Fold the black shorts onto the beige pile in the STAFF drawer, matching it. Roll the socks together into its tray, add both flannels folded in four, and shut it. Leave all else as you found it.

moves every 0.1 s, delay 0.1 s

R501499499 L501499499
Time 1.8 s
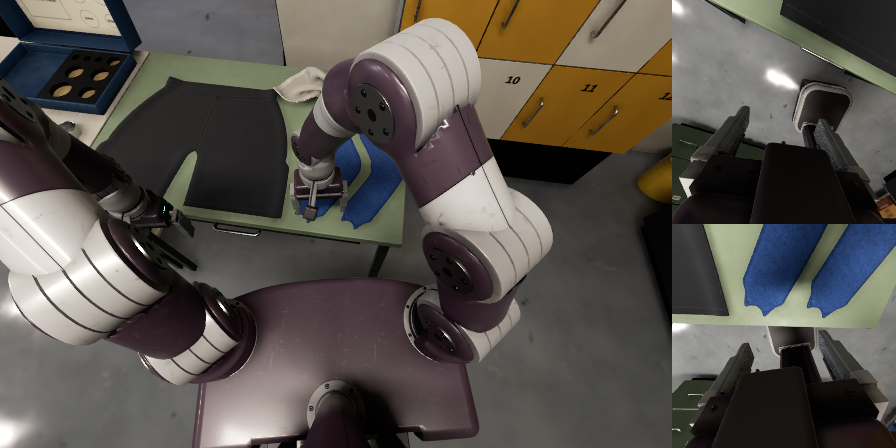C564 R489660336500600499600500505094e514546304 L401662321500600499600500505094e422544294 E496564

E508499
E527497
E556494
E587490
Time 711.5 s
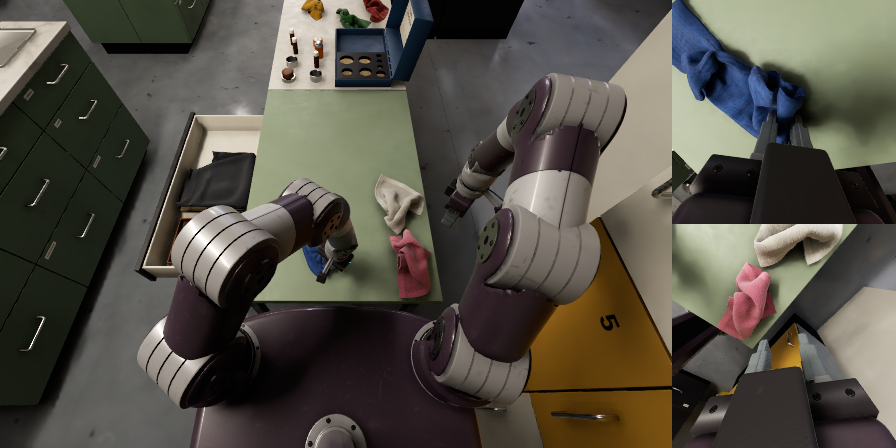C560 R576677355500600500565500576041e564561320 L492723341484598513576521439015e486601314 E500560

L497504499500500499493
L497504499499500499493
L498504498499500500494
L498504498500500500494
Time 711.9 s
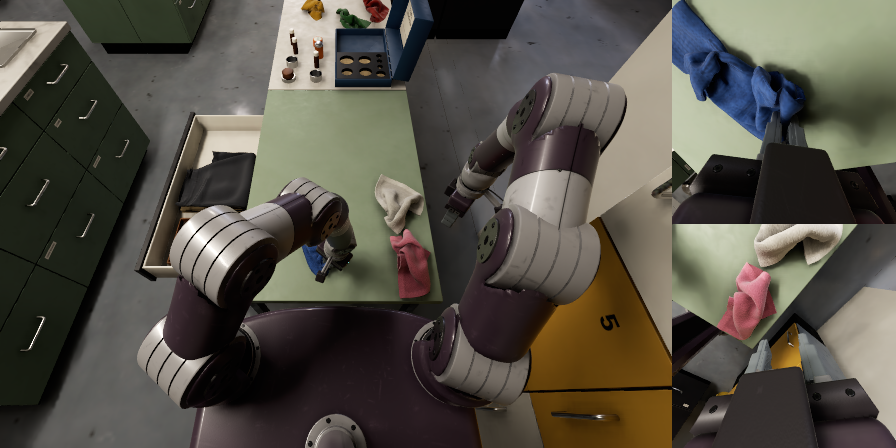C560 R576677355500600500565500576041e564561320 L491723342484598513577520439011e486601314 E500560

L498504498500500500495
hold
hold
L498504499499500499500
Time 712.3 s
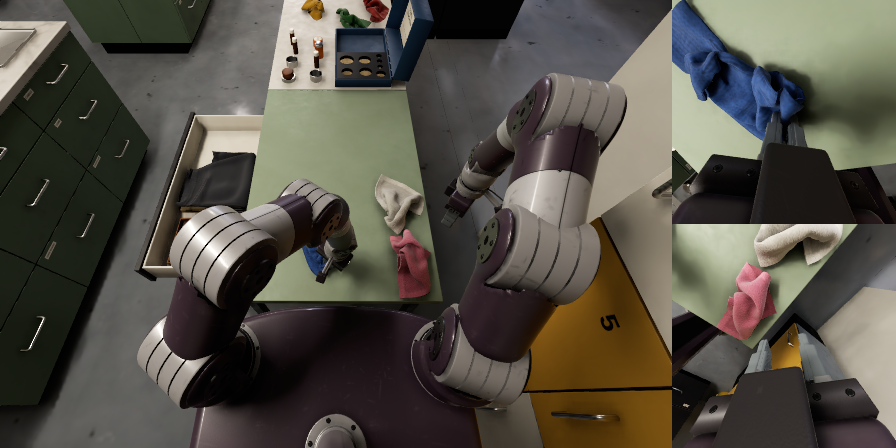C560 R576677355500600500565500576041e564561319 L491723341484598514576521439011e486601313 E500560

hold
L498504498
hold
hold
L505502496499492499500
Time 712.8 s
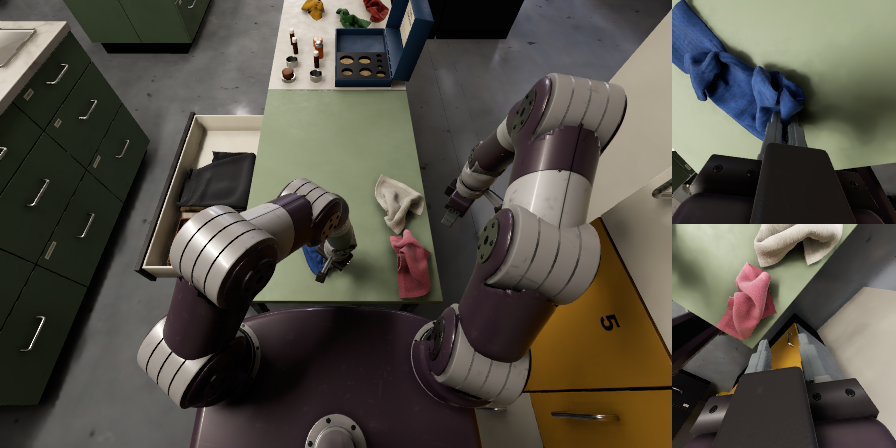C560 R576677355500600500565500576041e564561319 L491723341484598513576521439011e486601314 E500560

L511501495499485498500
L514500494498482498500
L516498494498481497500
L518498494499482497500
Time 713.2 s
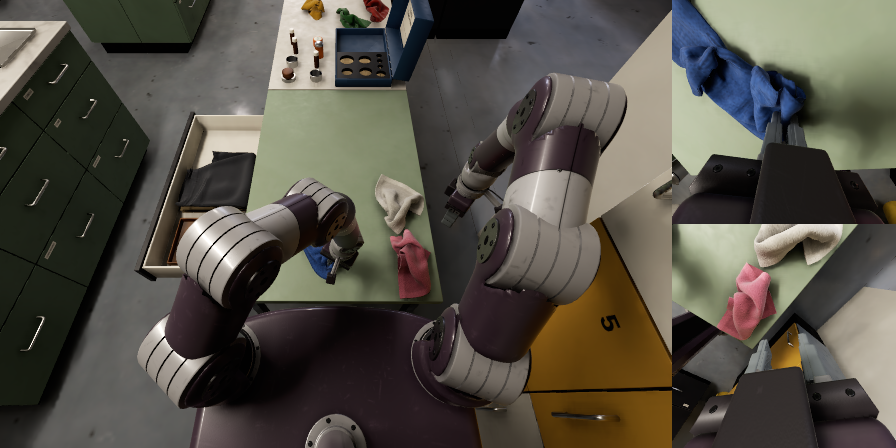C560 R576677355500600500565500576041e564561319 L496722340483598509587519454011e489601313 E500560

L519499494499482497500
L520499494499481497500
L519497494499483496500
L511490497498493492500
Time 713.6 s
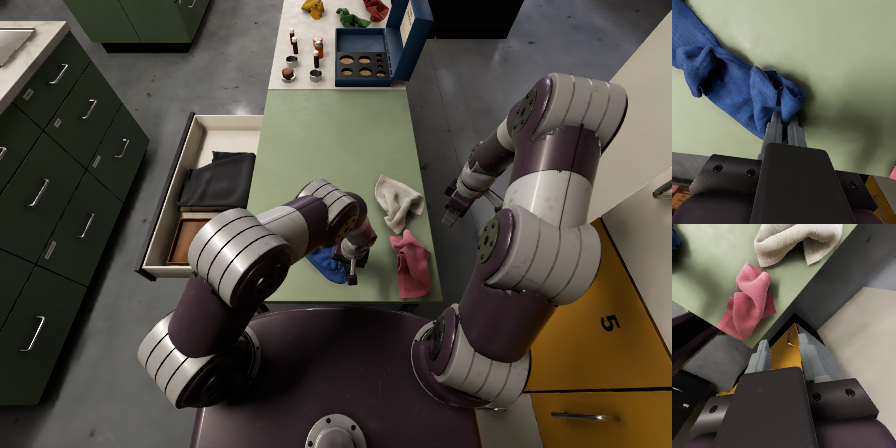C560 R576677355500600500565500576041e564561319 L504722338484599504596516479010e493602313 E500560

L501483499498503488500
L494481502498507486500
L490482504497508486500
L488484506497509487500
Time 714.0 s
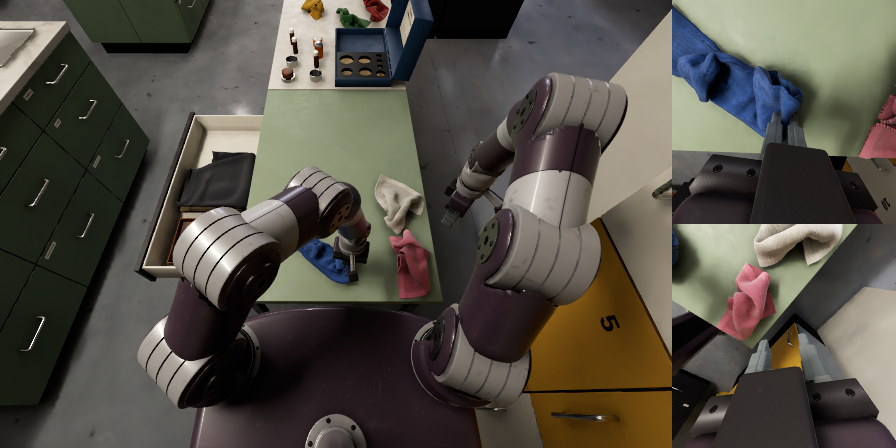C560 R576677355500600500565500576041e563561319 L506716337500600500598500480010e488594315 E500560

L488486507497509487500
L487488507496509487500
L487491507496508487500
L491495504498505492500
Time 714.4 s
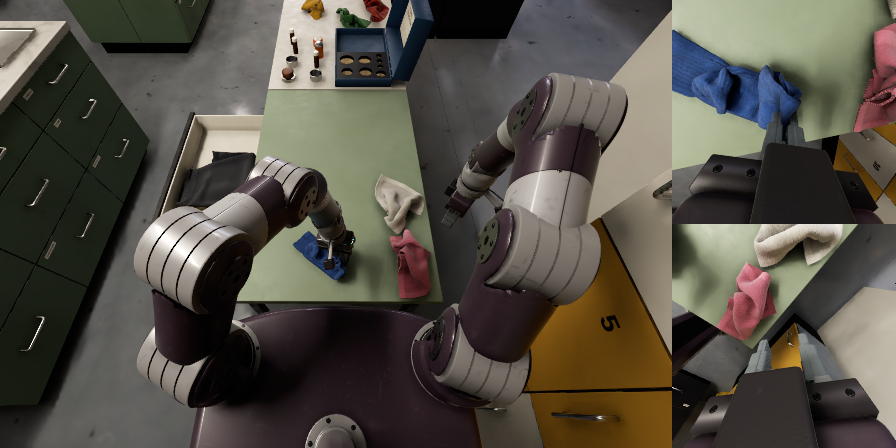C560 R576677355500600500565500576041e564561319 L501710341519598493593480468010e475591316 E500560

hold
L500499499500501500500
hold
hold
